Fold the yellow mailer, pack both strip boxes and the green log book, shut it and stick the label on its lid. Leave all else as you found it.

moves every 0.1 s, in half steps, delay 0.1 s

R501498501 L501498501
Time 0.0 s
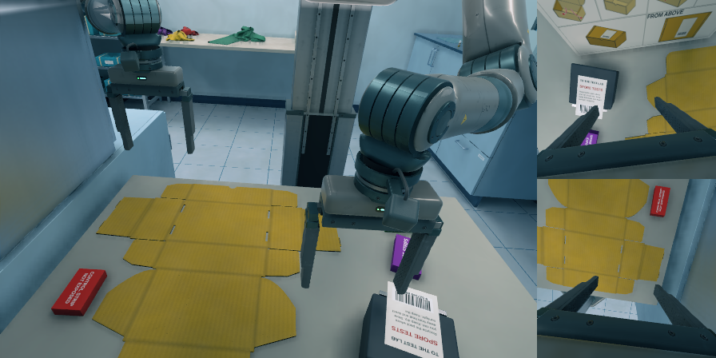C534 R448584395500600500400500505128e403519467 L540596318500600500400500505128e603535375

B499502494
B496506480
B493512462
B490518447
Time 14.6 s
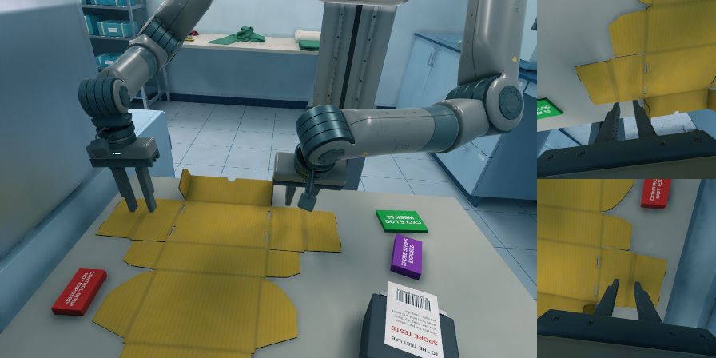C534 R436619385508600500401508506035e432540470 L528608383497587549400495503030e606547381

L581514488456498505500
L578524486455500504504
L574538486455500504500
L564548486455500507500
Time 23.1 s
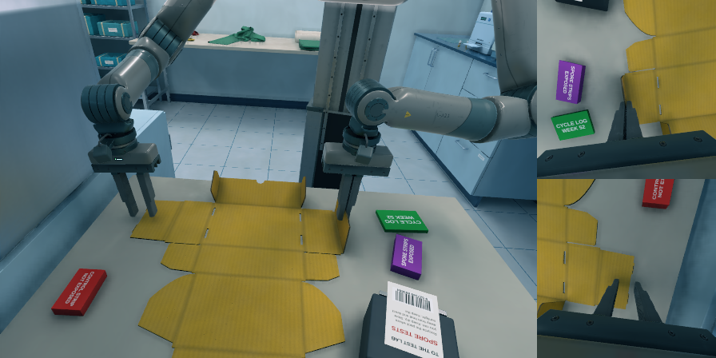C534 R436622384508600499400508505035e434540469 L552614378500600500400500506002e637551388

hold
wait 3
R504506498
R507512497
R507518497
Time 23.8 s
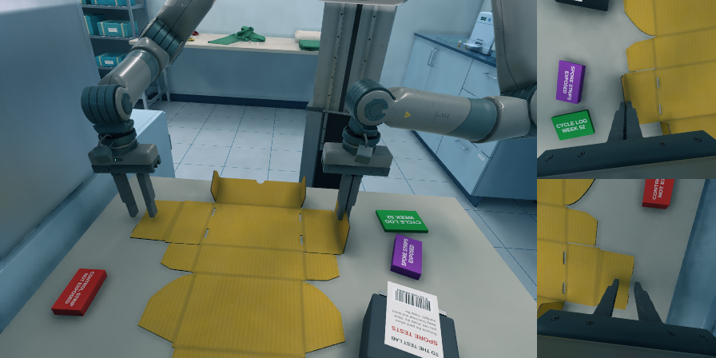C534 R436622384508600499400508505035e434541469 L552614378500600500400500506002e637551388

R506516499
R510510499
R517504499
R522500500
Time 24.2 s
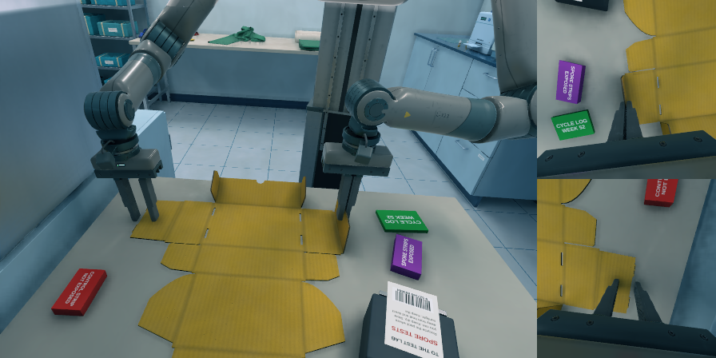C534 R437625384507600499400507505036e435542468 L552614378500600500400500506002e637551388

R524500499
R520494499
R513486499501500498500
R514472500
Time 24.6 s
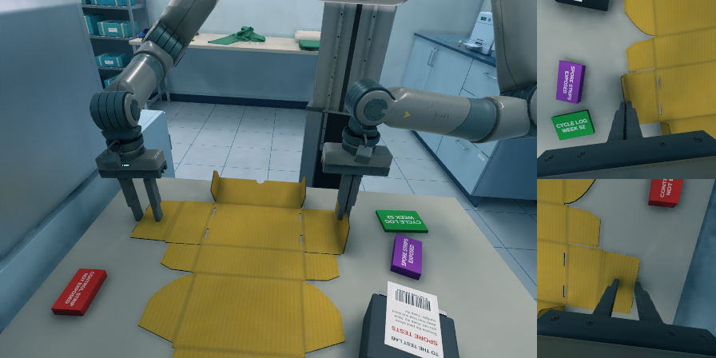C534 R439625384506600499400507505037e436542468 L552614378500600499400500506002e636551388

R517462499
R524452499
R533450497
R543446497
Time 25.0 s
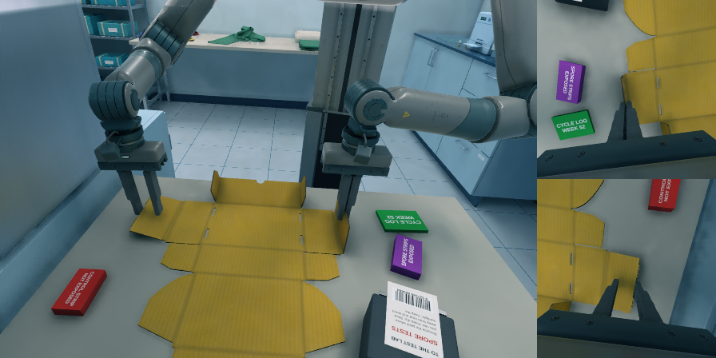C534 R440618384506600500400506506038e434541468 L552614378500600499400500506002e636551388

R555446495
R572450496500498493500 L502512501
R584460495499498490500
R594476494500498486500 L502512501
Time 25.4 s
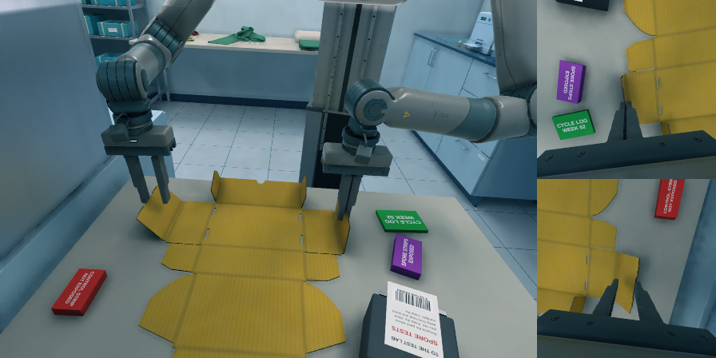C534 R447609383506600500400506506038e434541468 L552614378501600499400501506002e636551388

R593490496498500484513
R560490496e521518497
R514484500499500490525
R470488502
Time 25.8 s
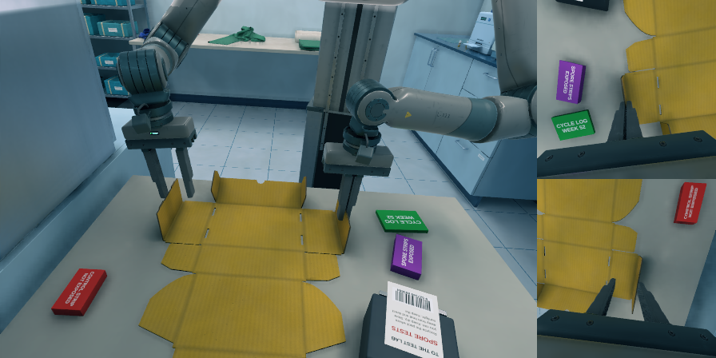C534 R459605383511599499401511506065e437543467 L553614378500600500400500506002e637551388

R445496505
R432518506
R432540506
R452556505
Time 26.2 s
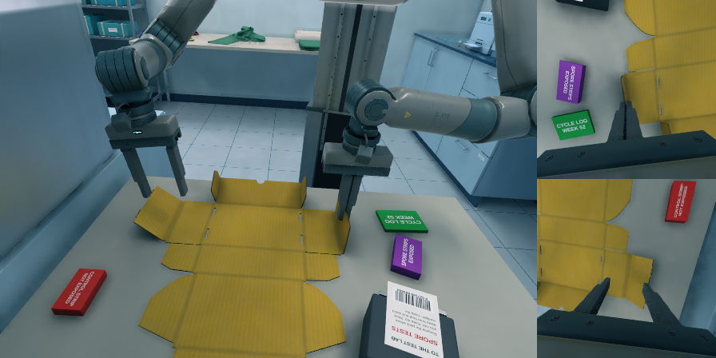C534 R450606383514599500401514506075e434541468 L553614378500600500400500506002e637551388

R479560503499500502500
R517540499500500507500
R544514498500500514485
R553494496500500522500
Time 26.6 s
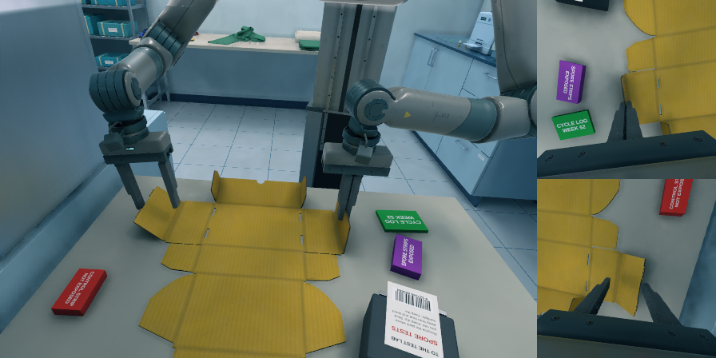C534 R447615383513599500401513506075e435542469 L553614378500600500400500506002e637551388

R543488497501500524460
R527494499501500517469
R508496498501500510500
hold
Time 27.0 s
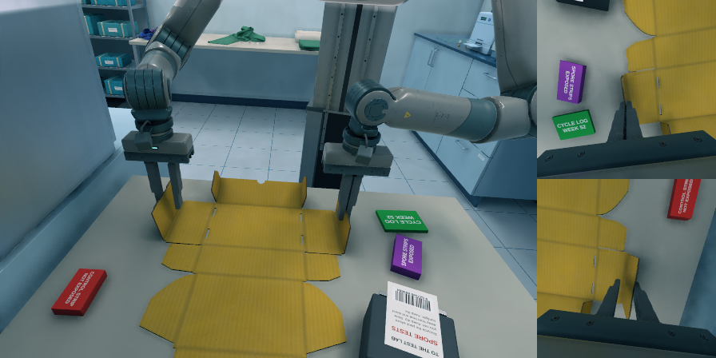C534 R453614383501600500400501506030e438544467 L553614378500600500400500506002e636551388

R499498502
hold
R502498501500500500470
hold
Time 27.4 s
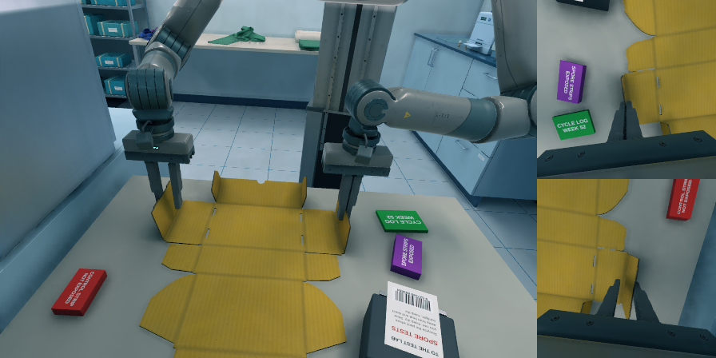C534 R453613383500600500400500506016e439544467 L553614378501600500400501506002e636551388

hold
hold
R500502500
R500508500
R500510500
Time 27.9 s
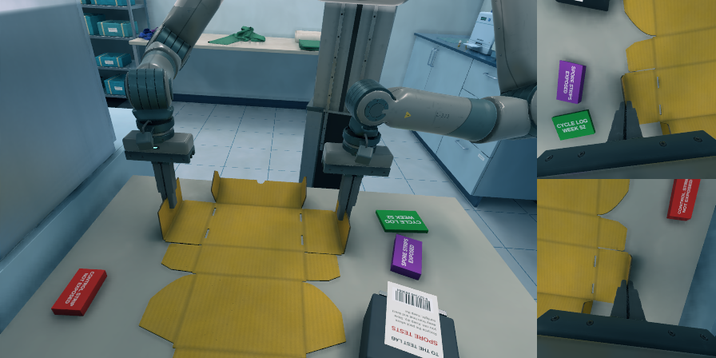C534 R453613383500600500400500506002e439544467 L553614378500600500400500506002e637551388

hold
hold
hold
R502488501 L499492502
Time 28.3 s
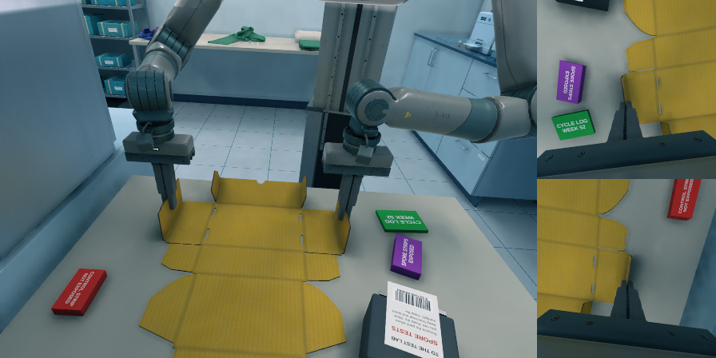C534 R453614383500600500400500506002e439545467 L553614378500600500400500506002e637551388

R504470500 L497472501
R512446500 L489446502
R526430500 L477426502
R545422500 L460420507e449490472
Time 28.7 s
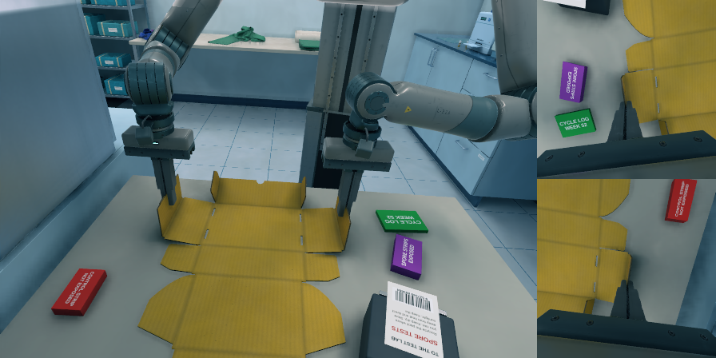C534 R453609383499600500400499506002e438544467 L552609378501600500400501506002e636551387

R565422499 L439420506e433480457
R581432496e502496463 L422430507e422466440
R588448493e496488459 L415444507e419456433
R570470495e492486468 L433466504e442464450
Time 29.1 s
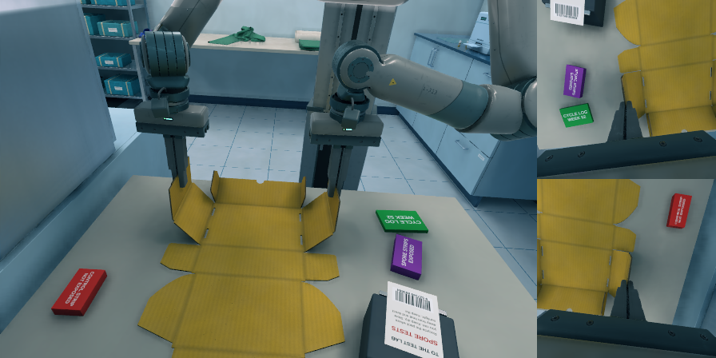C534 R462597383498600500400498506002e438544463 L543597378502600499400502506002e626548381

R539490499e489488484 L465488503e475478469
R496506502e477482502 L507506500e519478474
R463518505e470478514 L542518498e553478477
R446532506 L559532498e573484487
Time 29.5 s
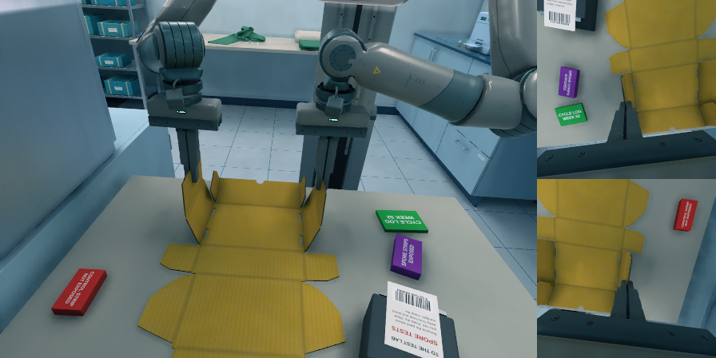C534 R467594382499600500400499506002e436541459 L538594379501600499400501506002e619543374

R444540506501500498533 L562540497501498503533
R462532504 L543532499
R476518504500500500500
R493504503
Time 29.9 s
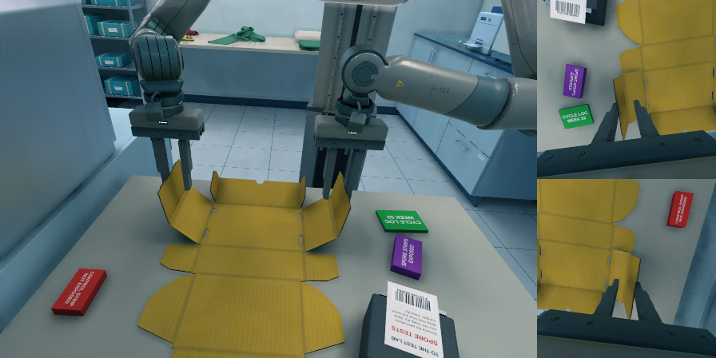C534 R459600382500600501400500506035e432538463 L547600378500600500400500505035e630541373

R498496503500500500513 L506496502500500500513
R491474499 L516476498
R479454491500500500504 L525454487500500500504
R473444461 L527444458501500503500
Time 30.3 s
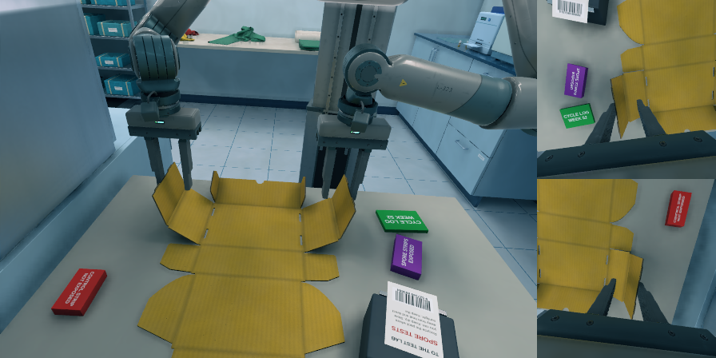C534 R457599383500600500400500506052e431537463 L548598378500600500400500505052e632541373

R475450429499500497495 L522450426501500503495
R483470394 L507472393501500506500
R496496378499500494495 L493500379501500506494
R508534388499500494500 L482536388500500507500e494478477
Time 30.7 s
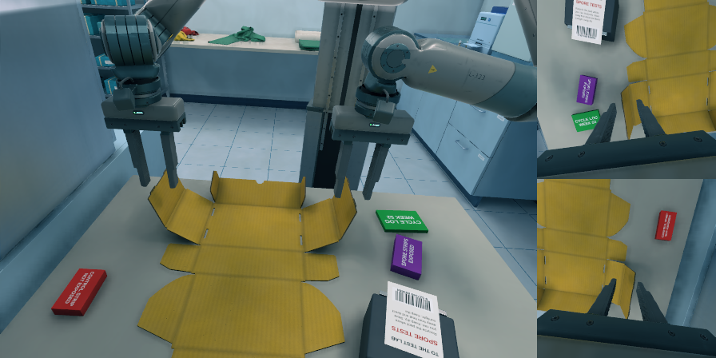C534 R453592371502600500400502505043e430534455 L551591366498600500400498505043e636536368

R517568411499500494495 L476570413500500507495e484496492
R524600451499500494500 L474600452e479516510
R528616482499500494497 L471616486498500506497
R527608503498500496500 L477608506498500506500
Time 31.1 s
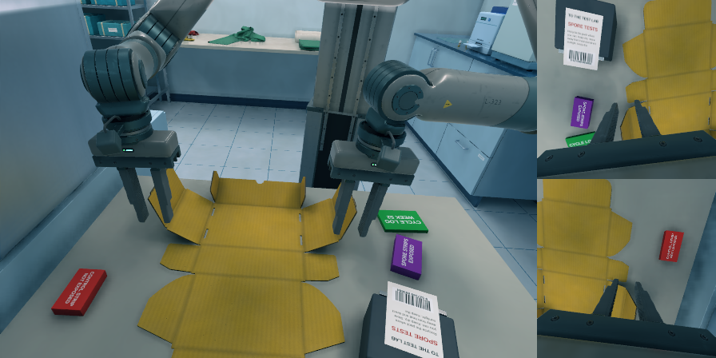C534 R456603356506600501400506506035e438536441 L547603352495600501400495505035e635534366

R522588510497500498500 L481588511
R513552506497500498500 L489554510
R508526503 L494526506498500503500
L501508503
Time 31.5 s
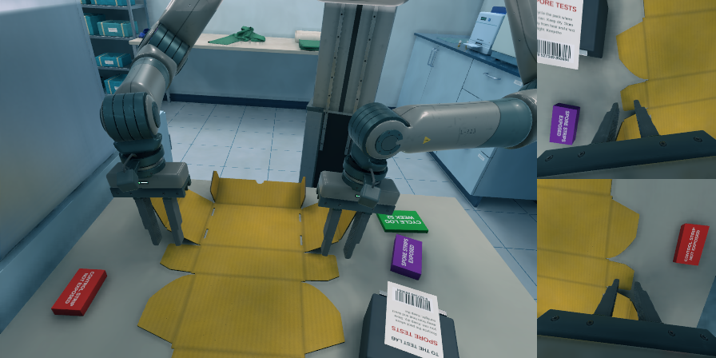C534 R459617357508600500400508505035e443541442 L544617353493600501400493505035e631539371

hold
hold
hold
R501498503
hold
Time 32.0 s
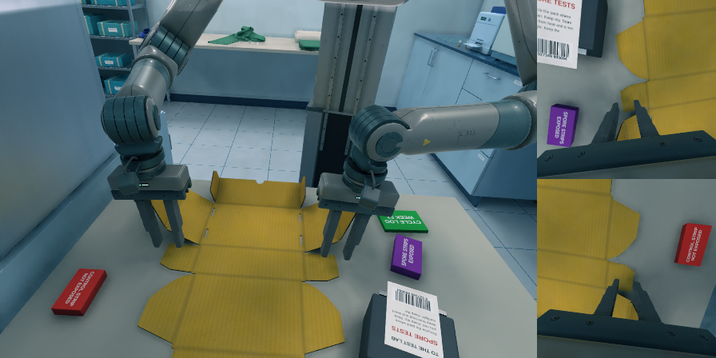C534 R459618357508600500400508505035e444541442 L544617353492600500400492505035e632540371

R501498503 L499498502
hold
hold
R501520503 L499522502
R501542503 L497544501500502500500
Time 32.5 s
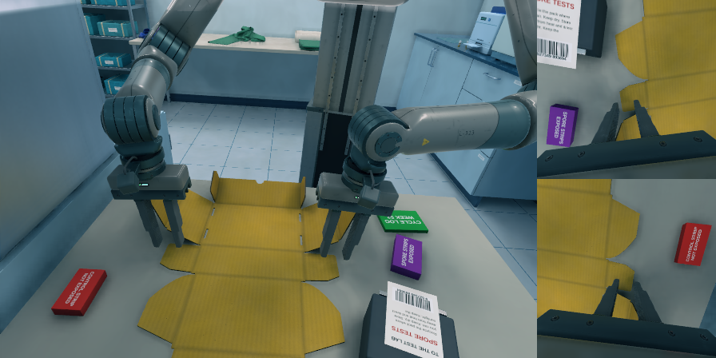C534 R459618357508600500400508505035e444541442 L543617353492600500400492505035e631540371

R501546503 L497550501
R501534503 L498536499
R506516502 L493516500
R515506503 L489506502
